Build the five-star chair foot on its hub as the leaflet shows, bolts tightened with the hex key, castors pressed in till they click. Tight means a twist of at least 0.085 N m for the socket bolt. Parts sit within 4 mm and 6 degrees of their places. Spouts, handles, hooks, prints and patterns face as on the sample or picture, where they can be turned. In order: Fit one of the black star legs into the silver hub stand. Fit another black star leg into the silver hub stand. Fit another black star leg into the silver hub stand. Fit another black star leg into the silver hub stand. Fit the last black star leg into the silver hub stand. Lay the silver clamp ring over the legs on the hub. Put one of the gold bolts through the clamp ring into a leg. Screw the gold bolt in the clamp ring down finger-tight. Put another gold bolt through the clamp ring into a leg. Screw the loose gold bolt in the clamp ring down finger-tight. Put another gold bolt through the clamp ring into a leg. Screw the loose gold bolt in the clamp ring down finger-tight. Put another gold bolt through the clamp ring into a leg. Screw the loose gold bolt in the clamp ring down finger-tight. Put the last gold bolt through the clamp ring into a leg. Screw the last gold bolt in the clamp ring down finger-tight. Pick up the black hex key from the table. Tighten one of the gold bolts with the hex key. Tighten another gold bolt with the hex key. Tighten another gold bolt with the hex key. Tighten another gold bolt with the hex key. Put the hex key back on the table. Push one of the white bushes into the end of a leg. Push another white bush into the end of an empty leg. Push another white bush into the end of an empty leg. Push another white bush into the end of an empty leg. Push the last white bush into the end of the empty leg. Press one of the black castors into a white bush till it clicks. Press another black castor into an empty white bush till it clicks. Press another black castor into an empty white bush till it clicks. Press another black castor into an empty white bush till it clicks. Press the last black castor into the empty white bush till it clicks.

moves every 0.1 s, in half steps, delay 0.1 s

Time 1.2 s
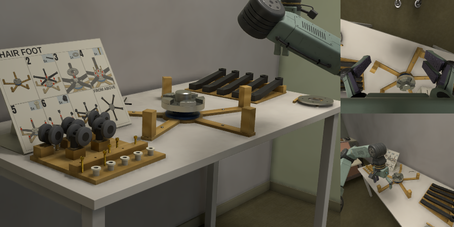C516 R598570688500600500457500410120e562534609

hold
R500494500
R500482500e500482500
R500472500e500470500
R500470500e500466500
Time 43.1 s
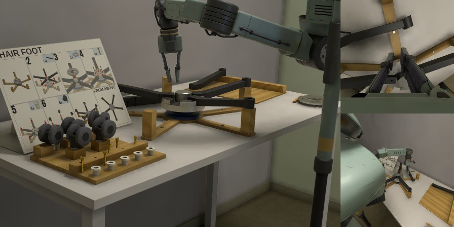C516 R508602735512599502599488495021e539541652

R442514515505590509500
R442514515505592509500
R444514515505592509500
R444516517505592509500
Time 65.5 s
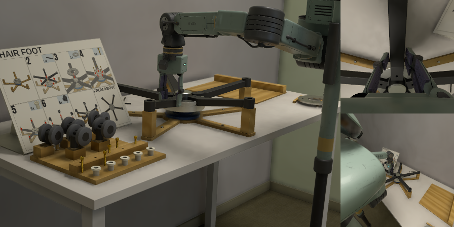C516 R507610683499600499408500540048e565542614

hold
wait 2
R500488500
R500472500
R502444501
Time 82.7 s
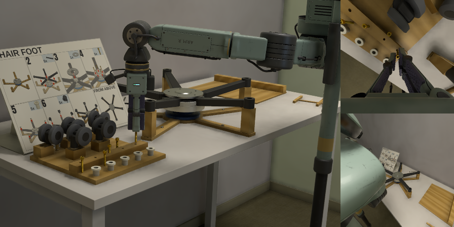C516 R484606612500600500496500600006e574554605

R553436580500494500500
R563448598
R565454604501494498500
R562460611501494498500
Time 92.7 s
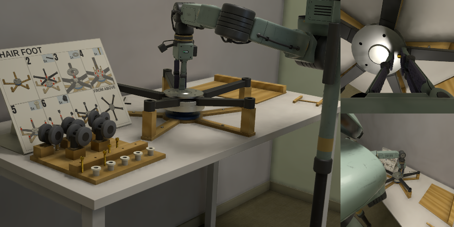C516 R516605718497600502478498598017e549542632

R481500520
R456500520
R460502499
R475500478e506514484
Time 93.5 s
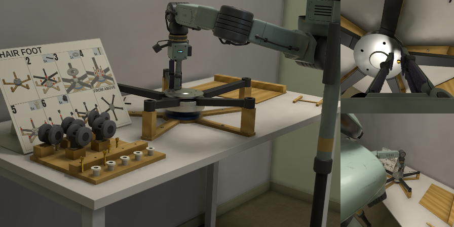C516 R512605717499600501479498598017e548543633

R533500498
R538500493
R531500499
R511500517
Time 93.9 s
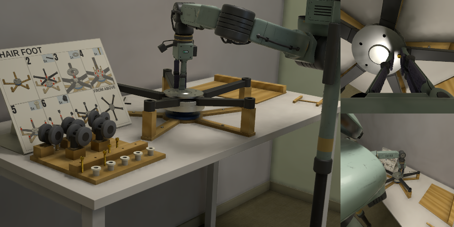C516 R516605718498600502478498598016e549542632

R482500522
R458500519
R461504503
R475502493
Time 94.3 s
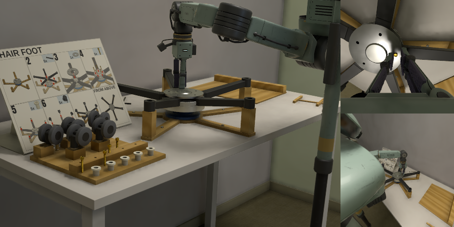C516 R514604720501600499479501598016e546542636

R488502489
R498502488
hold
hold
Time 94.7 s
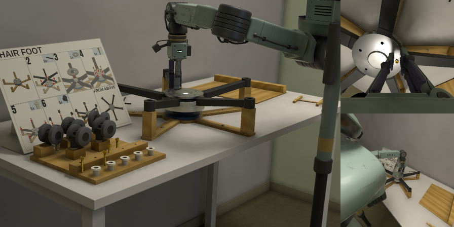C516 R511605718500600500479500598015e547543635

hold
hold
R498500488
R500500479
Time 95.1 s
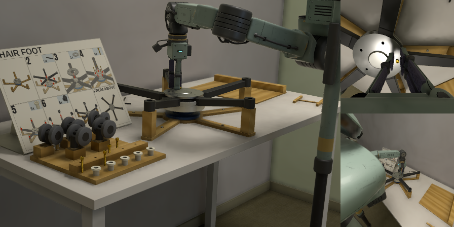C516 R511605717500600500479500598015e547543634

R512500484
R524500489
R530500495
R531500499
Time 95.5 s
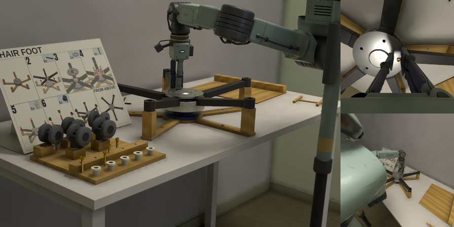C516 R514604718499600502479498598016e549542632

R536502493
R534502494
R517504507
R482502518
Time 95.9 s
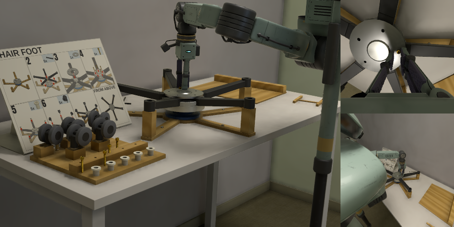C516 R519604719499600501479498598015e549542632

R458502521
R457502509
R468502484
R484500469
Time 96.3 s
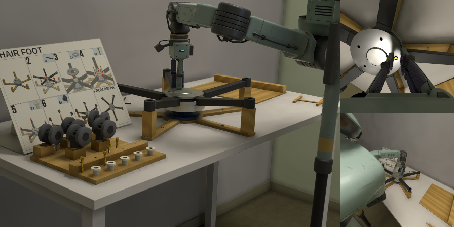C516 R512604719501600499479501598015e546542636

R510502470
R523498487e511504480
R530500497
R531500499
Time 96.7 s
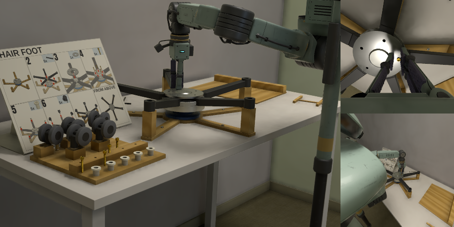C516 R514604718499600502479498598016e548543633

R534502494
R534502494
R517502507
R483502520
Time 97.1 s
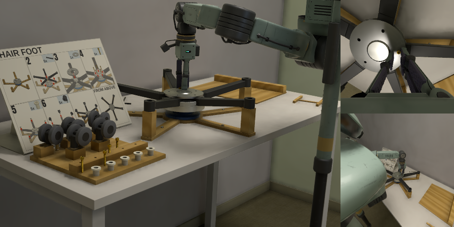C516 R519604719499600501479498598015e548542632

R460500520
R459502510
R470500497
R484500488
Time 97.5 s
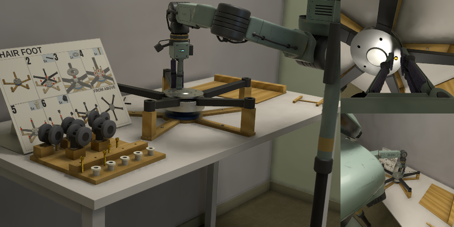C516 R513605719501600499479502598016e546542636

R494500487
hold
hold
hold
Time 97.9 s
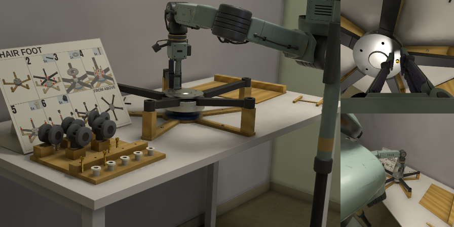C516 R511605718500600500479500598015e547543635

hold
R502492499
R501480498500500500506
R499464490
R496454478
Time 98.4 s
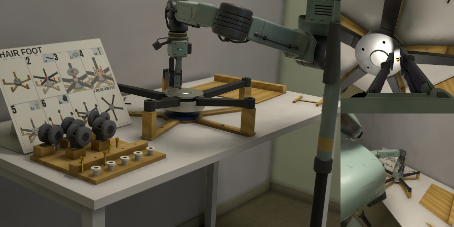C516 R511602718500600500479500598016e547542635

R493454462
R489460451
R491472457
R494484473
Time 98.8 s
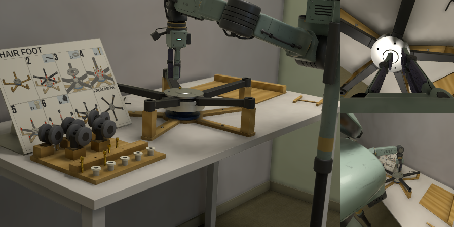C516 R510593710500600500479500598021e551538630

R497494489
hold
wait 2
B500504500
B500512500
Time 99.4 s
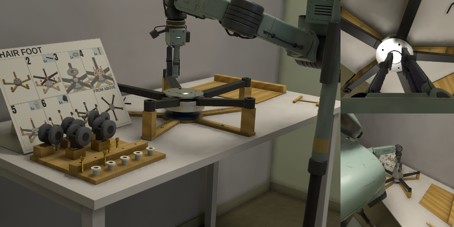C516 R509592707500600500479500598021e553538629

B501521500
B501529500
B501535500
B501538500
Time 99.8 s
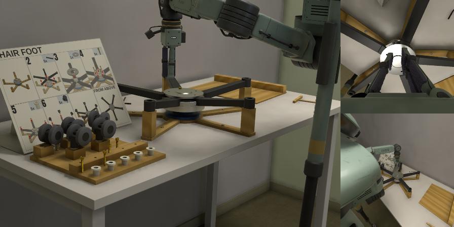C516 R504592702500600500479500598021e548538623

B502540500
R500500500 B502539500
B501536501
B501531501
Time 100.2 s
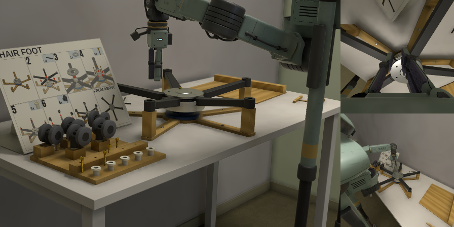C516 R493592690500600500479500598021e537538612

B501524500
B501516500
B500507500
hold
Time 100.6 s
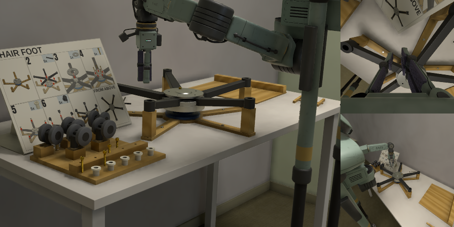C516 R486592682500600500479500598021e530538604

hold
hold
hold
hold
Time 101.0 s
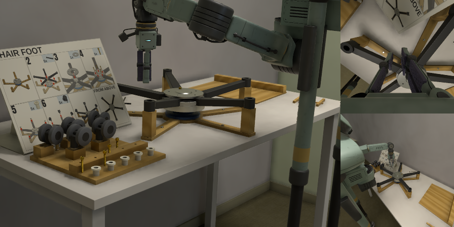C516 R486592682500600500479500598021e530538604

hold
R503498489500504500500
R506494471500512500500
R511488445500522500500
R516484420500532500500
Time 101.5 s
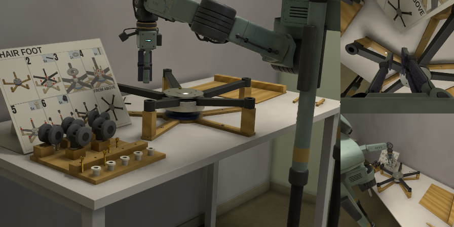C516 R487590677500600500487500599021e533538599

R516484395500542500500
R511486378500548500500
R501496372500550500500
R493506373499552498500e570512448
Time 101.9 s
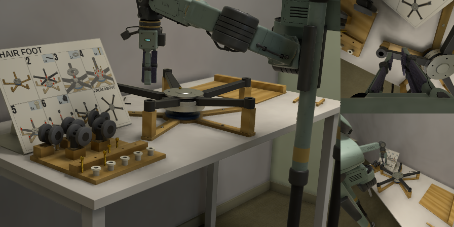C516 R489588656499600501514499599021e543542588

R482520370498554499500e566512455
R472526373498554501500e552524464
R462538382498552501500
R453546387498552501500
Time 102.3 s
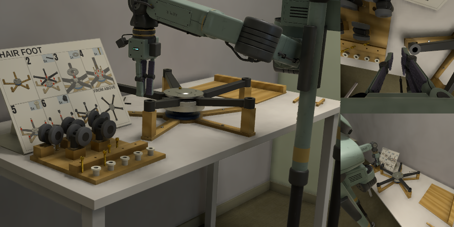C516 R484593628500600501553500585021e557548577

R446556395498552501500
R443558407498550501500
R451562427498540501500
R464560448498530501500
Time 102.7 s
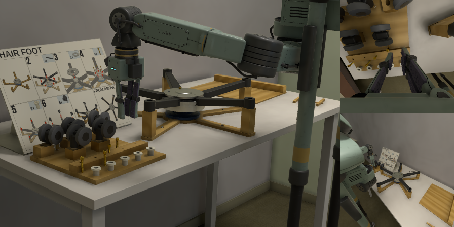C516 R475603610500600501576499564021e557555576

R477550473
R489536491499506502500
R498520499
hold
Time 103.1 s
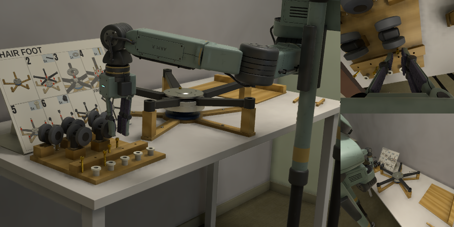C516 R471612604500600500583500556021e556560576

hold
hold
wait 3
R497506503
R495514506
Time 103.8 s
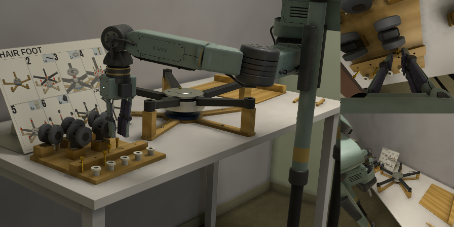C516 R471613604500600500583500556021e556561576

R495518506
R499516502
R500510500
hold
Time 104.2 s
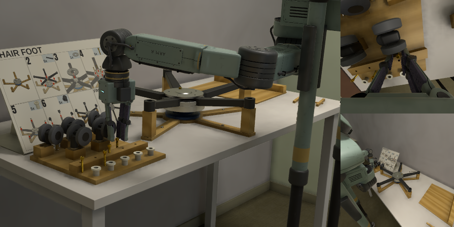C516 R470616605500600500583500556021e555562576

hold
R500500500500500500487
hold
hold
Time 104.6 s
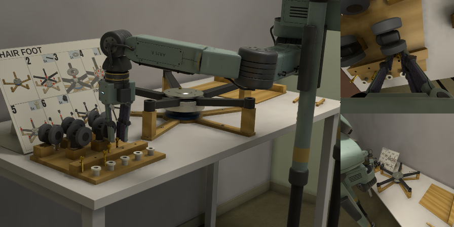C516 R470616605500600500583500556017e555563576

hold
hold
hold
hold
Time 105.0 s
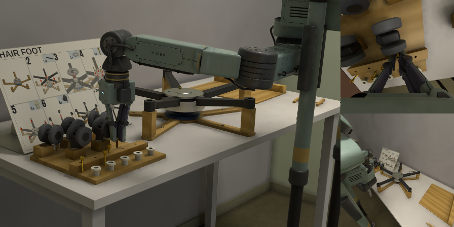C516 R470616605500600500583500556007e555563576

hold
R500488500
R502472499
R506446505
R515426514
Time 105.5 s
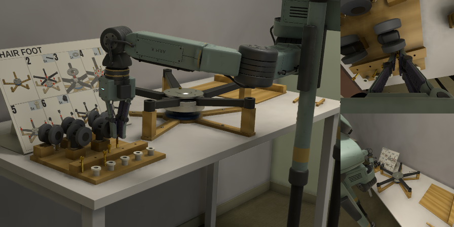C516 R471611605500600500583500556007e556560576

R537428541
R562438567500502500500
R578450585e534446494
R583458588501502498500e534444496
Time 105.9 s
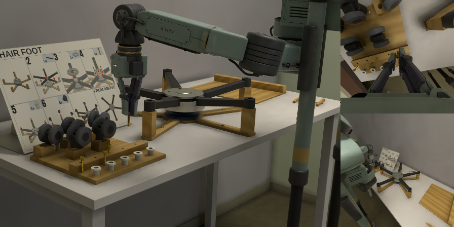C516 R479599615499600500583501556007e559554575

R582462592501502498500
R577468598501502498500
R575470605
R572476608501502498500
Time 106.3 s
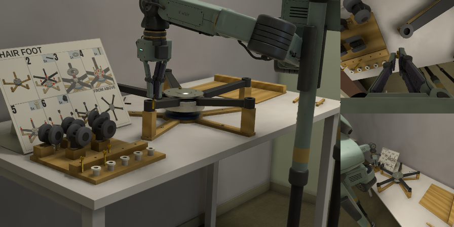C516 R498590637499600499584501555007e563543576

R566482608
R566486614502504499500
R562488615e446482535
R558490616
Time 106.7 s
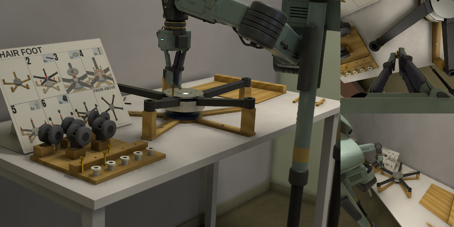C516 R509587656499600499585501553007e558538580

R552496618501502498500
R549502623e421476570
R544508625502502499500e399508582
R538512626502502499500e397514594
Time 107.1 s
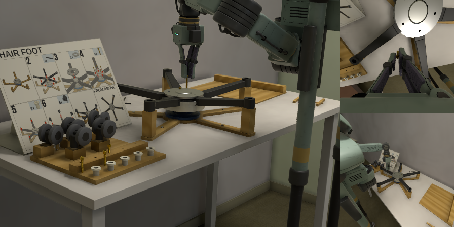C516 R521587684499600499585501552007e539533596

R533516624502502499500e406510603
R530518620502502499500e412518612
R524520599e434518595
R517522576
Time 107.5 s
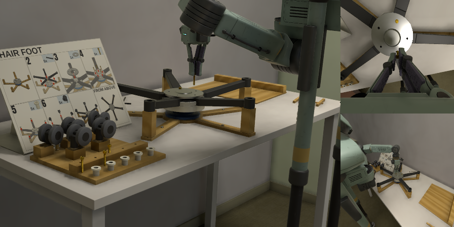C516 R527590707500600499586501551007e521536618

R509524543
R504524520502502501500
R502516506
hold
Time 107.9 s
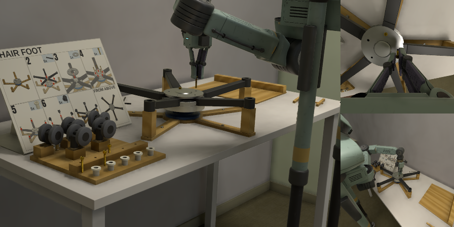C516 R528595713500600500586501550007e519536623

hold
R499500498
hold
hold
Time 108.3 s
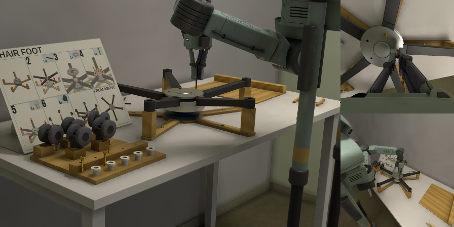C516 R528595713499600500586500550007e519536623

hold
R500502500
R500508500502500501500
R500510500505500503500
R499510498
R500508500
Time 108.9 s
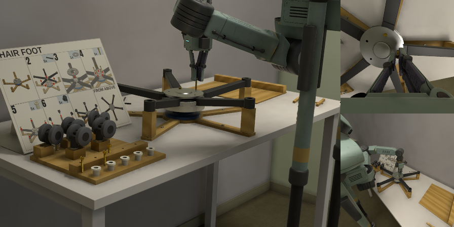C516 R528596713498600502586500550007e519538622

R500508500
R500506500
R500508500
R500510500
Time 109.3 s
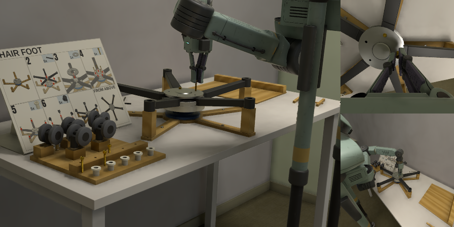C516 R528597713498600503586500550007e519538621

R500512500
R500510500
R500510500
R500512500
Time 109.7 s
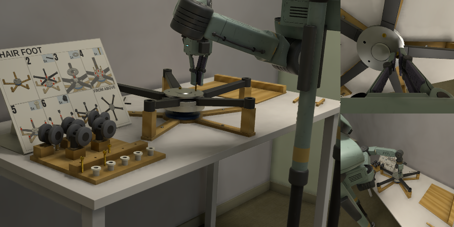C516 R528600713498600502586500550007e518539622

R500512500
R500512500
R500512500
R500512500
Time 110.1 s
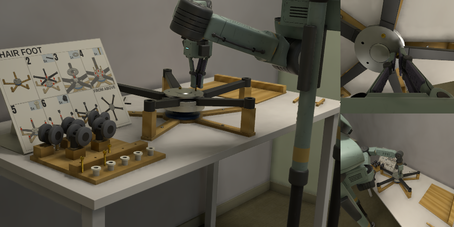C516 R528603713498600502586500550007e518540622

R500510500
hold
hold
hold
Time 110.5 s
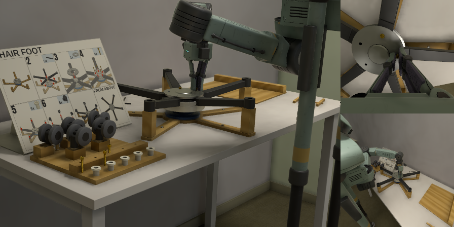C516 R528604713498600503586500550007e518541622

R499500498500500500508
hold
hold
R500500500
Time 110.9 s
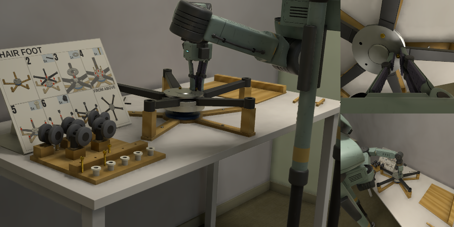C516 R528604713498600503586500550015e518541621

R497500505499500498500
R493502517497500497500
R485504519495500497500
R476502511
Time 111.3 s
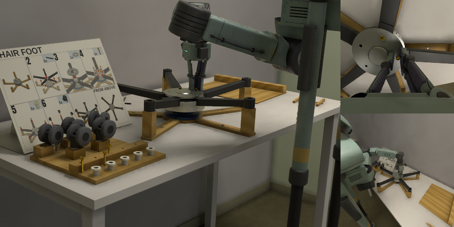C516 R527604715500600501586500550015e517541623

R480500496
R489500483
R498500473
R508500470
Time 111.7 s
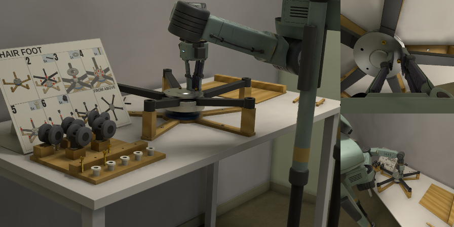C516 R527605714501600501586498550017e517541623

R509500466
R503500461
R510500470
R520500492
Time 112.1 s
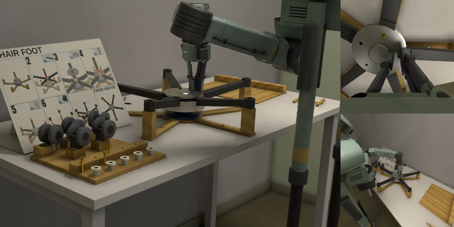C516 R528605711500600503587498550017e518541620

R512498528
R504500547
R486500538
R469500514
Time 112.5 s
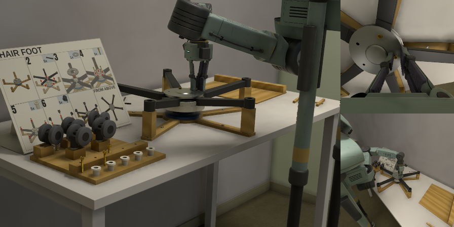C516 R529605714499600499586501551017e517540625

R467498495
R482500476
R500500471
R509500468
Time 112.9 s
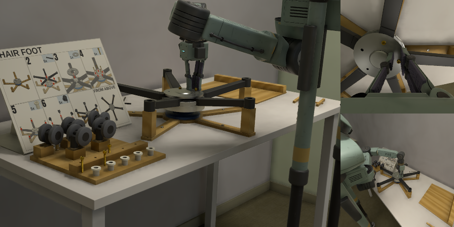C516 R526605715501600501587499550017e516541625

R509500468
R504500463
R510500470
R516498497
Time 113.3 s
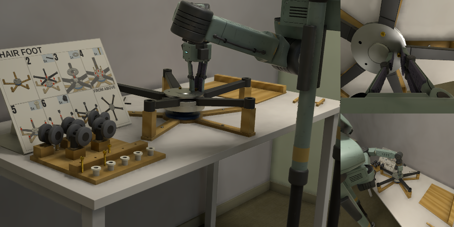C516 R529605711501600502587499550017e518541620

R512500532
R504500547
R488500535
R469498516
